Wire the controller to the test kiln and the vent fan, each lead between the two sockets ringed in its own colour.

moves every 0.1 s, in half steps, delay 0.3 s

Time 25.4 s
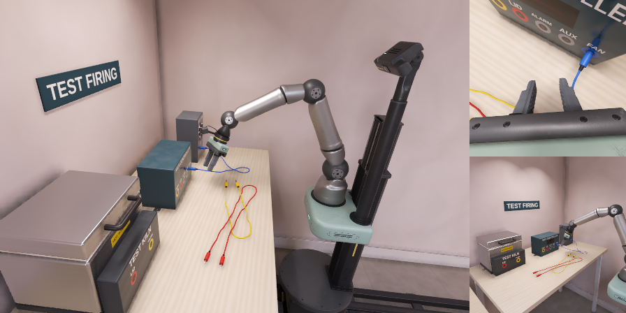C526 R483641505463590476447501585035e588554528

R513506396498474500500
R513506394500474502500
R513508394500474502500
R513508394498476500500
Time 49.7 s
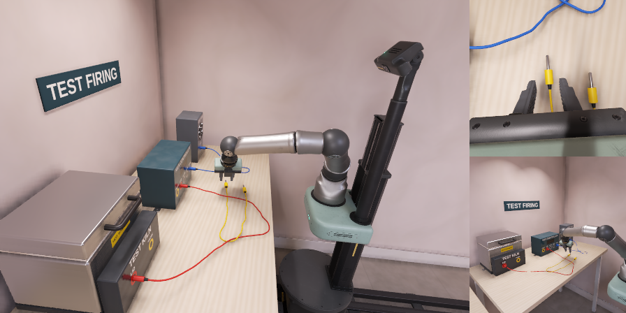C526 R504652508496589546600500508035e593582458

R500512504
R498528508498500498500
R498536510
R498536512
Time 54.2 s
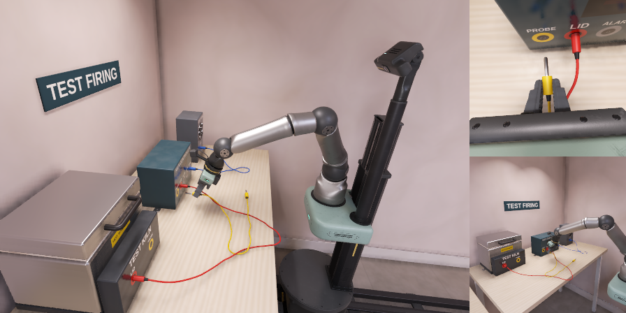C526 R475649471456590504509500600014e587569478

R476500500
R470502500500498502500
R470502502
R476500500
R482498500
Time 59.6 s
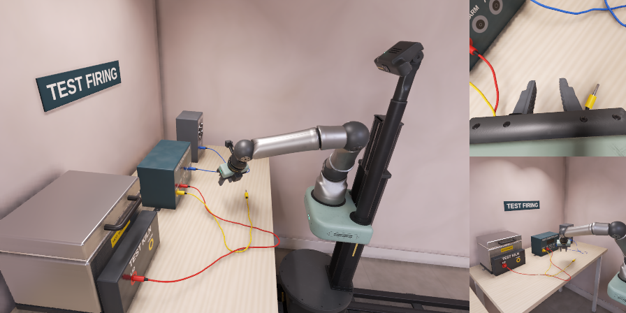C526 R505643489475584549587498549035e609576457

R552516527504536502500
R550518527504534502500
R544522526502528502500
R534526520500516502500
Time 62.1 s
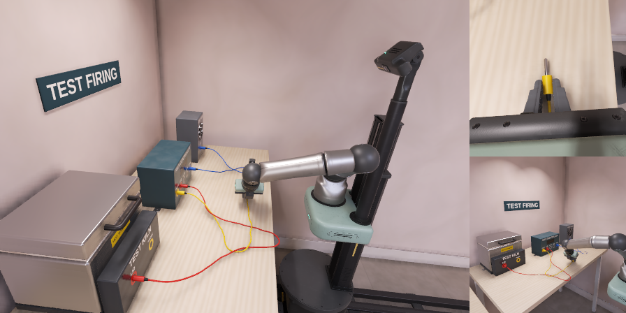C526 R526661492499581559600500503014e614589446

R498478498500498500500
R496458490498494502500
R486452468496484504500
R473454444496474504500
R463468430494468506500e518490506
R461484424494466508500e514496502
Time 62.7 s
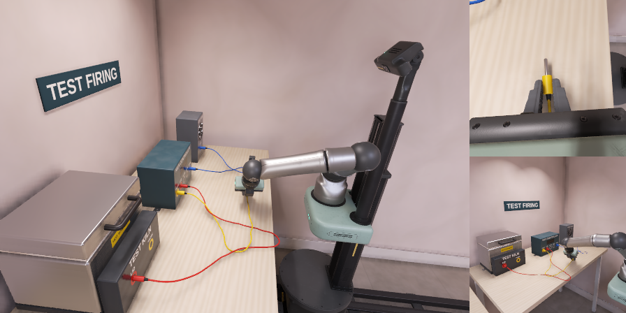C526 R526655490496581558600501506014e616585448

R459494420494464508500e508496502
R459498420492464506500
R461500420492466506500
R459498420494466508500
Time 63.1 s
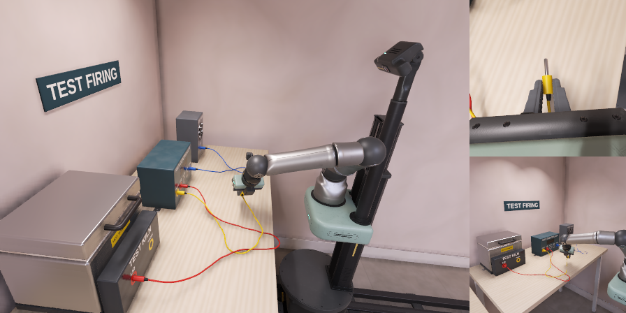C526 R517650475478583552595506530014e619583449

R459498418494464508500
R459500420492464506500
R459500420492464506500
R459498420492466508500
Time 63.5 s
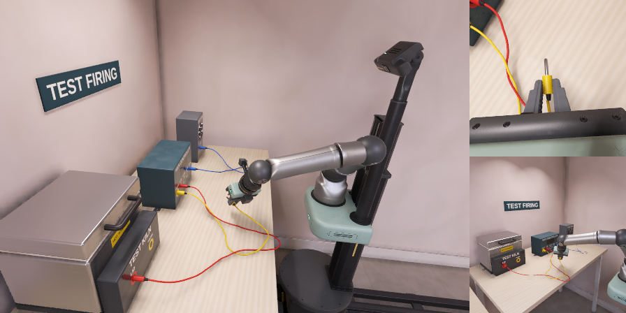C526 R508649457462583540583513554014e618583449

R461498420492466508500
R461498420492464506500
R459498420492464506500
R459498420492466508500
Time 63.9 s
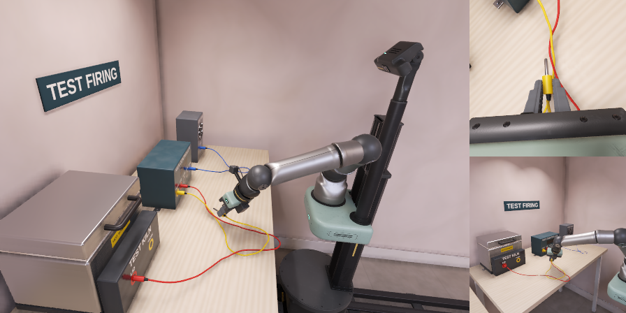C526 R499649440449583524565520573014e613582451

R459500420494466508500
R459500420494464508500e460512504
R455498422492464506500e452512508
R451498426492466506500
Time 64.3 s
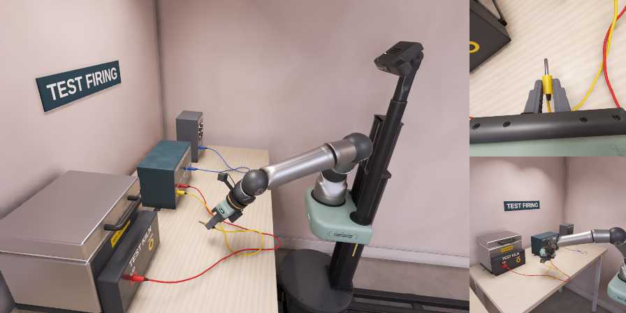C526 R490649422441580505543527586014e606583452

R443500441494470506500
R440500455494476506500
R446500477496486502500
R460502492498494500500
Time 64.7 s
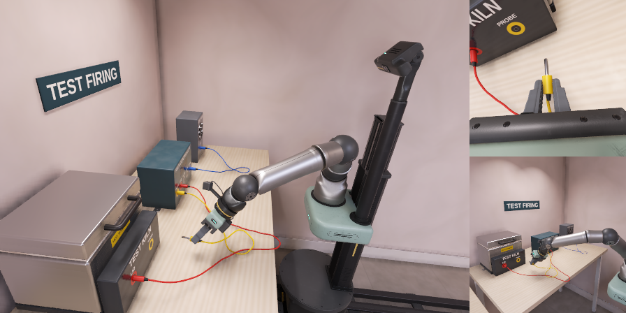C526 R479648406438577485518532593014e593587454

R478502500
hold
hold
hold
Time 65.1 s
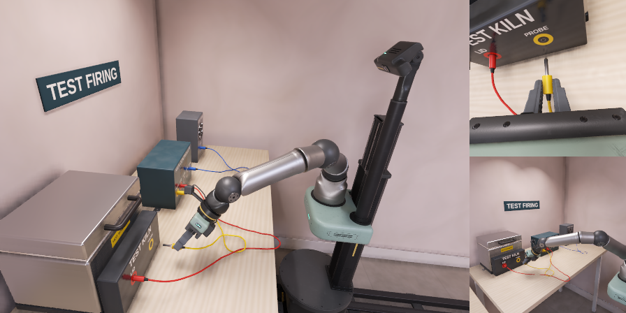C526 R469648401438576478508534594014e584592456

R494500500
R482498498
R474500498
R472502502
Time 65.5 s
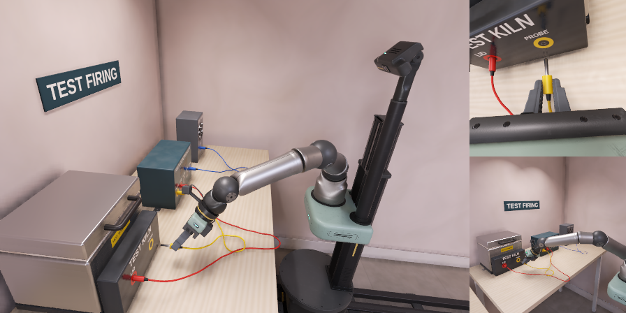C526 R468648401438575478508534594014e583592456

R476500502500498500500
R482498502
R486500500
R484500500
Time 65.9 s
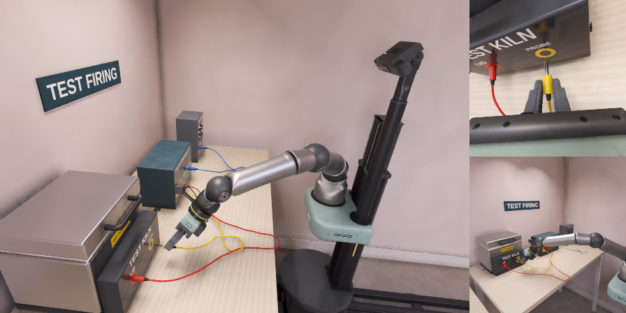C526 R462648401439576478508534594014e578596458

R482500502
R484500502
R484500502
R480500502
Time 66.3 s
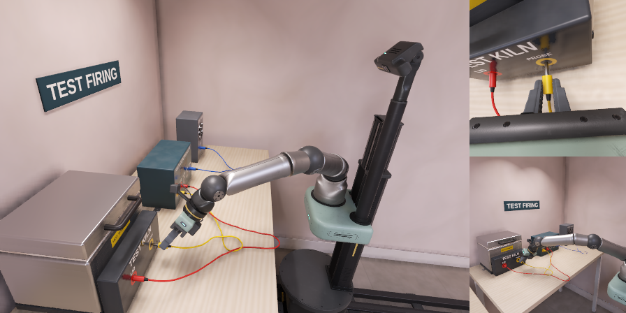C526 R459648402439576478508534594014e574600459

R478500502
R478500502
R476500502
R474502502
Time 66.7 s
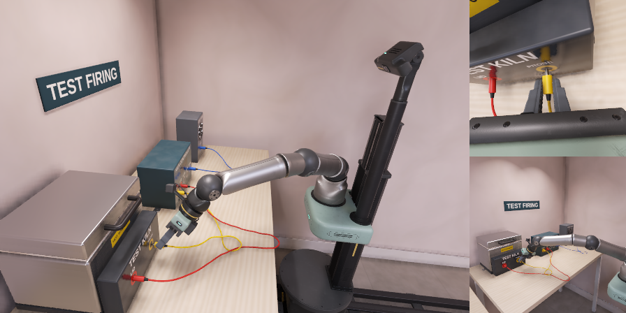C526 R457648402439576478508534594014e571603460

R470502502
R470502502
R474502502
R478500502
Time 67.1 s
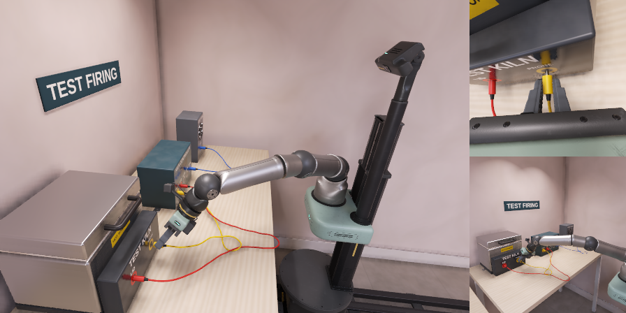C526 R455648402440577478508533594014e568605461

R476500502
R474500502
R474500502
hold
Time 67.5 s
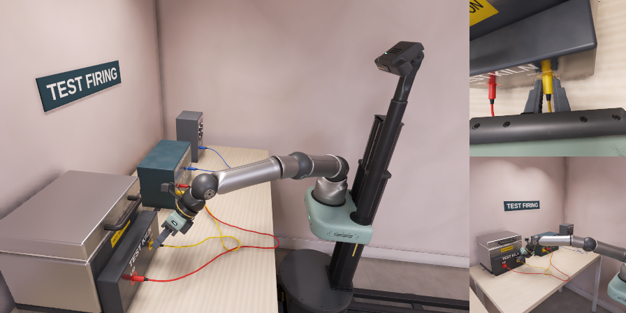C526 R454648402440577478508534594014e566607462

R474500502
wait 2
R488500500
R500500500
R502500500
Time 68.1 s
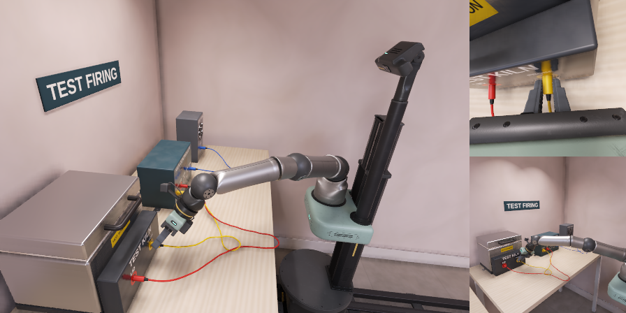C526 R454648402441578478509533594014e565608462

hold
hold
R500500502500502502521
hold
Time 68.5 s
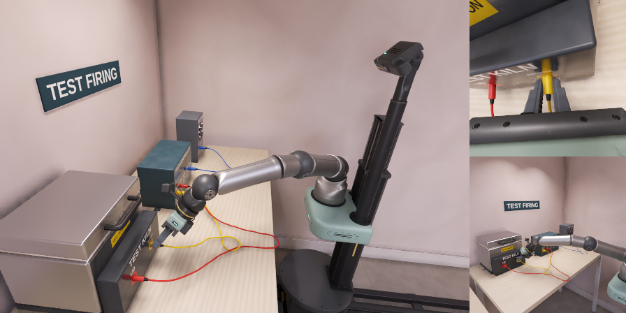C526 R454648402439576477508534594014e568605461

hold
hold
R502496500
R514482504
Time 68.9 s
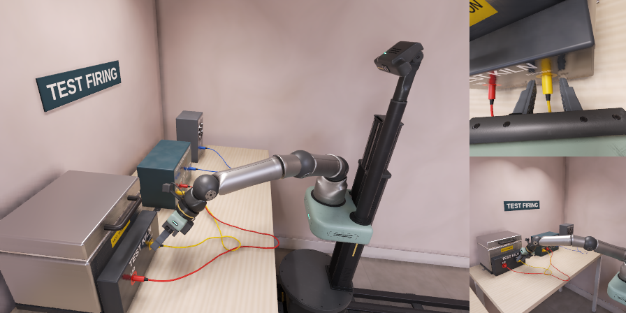C526 R454648402438575477508534594035e569604461

R528464510
R540438514
R548422516502500500515
R558412511
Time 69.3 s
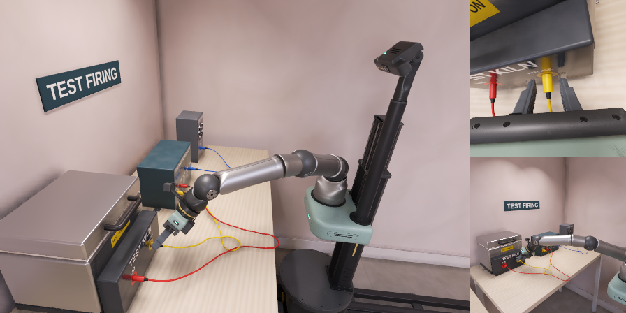C526 R456646403438575478508534594035e573599460

R560412507
R560414505
R558420503
R546438504
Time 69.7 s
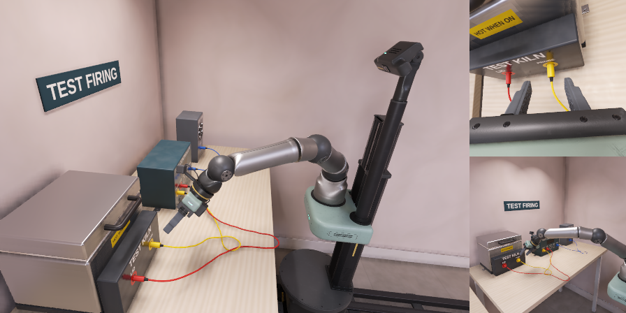C526 R468628405438575478508534594050e585584462

R530458504
R514478502
hold
hold
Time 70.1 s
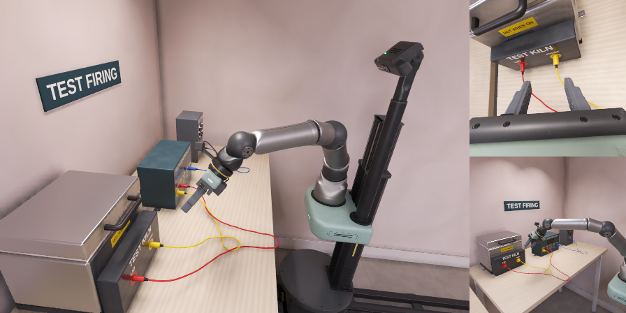C526 R479613406438575478508534594050e593575465

hold
hold
hold
hold
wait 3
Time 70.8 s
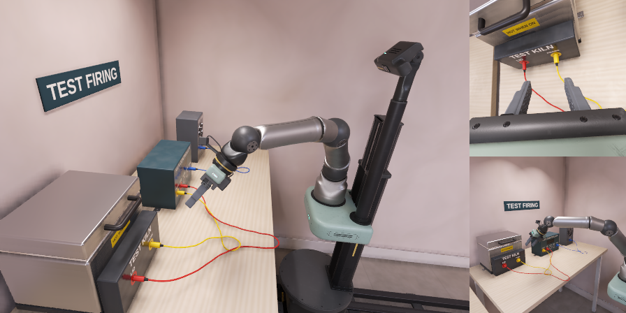C526 R480611406438575478508534594050e594575465

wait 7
R498500500
hold
hold
hold
hold
hold
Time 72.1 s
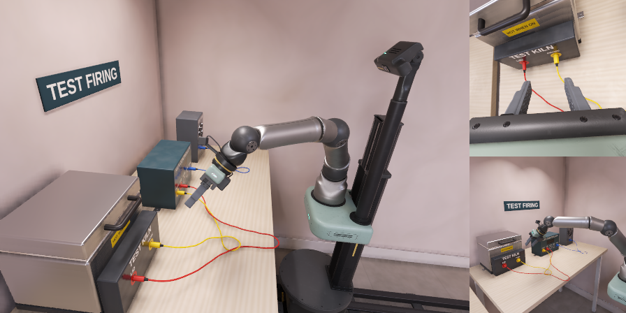C526 R480611406438576478508534594050e594575465

done
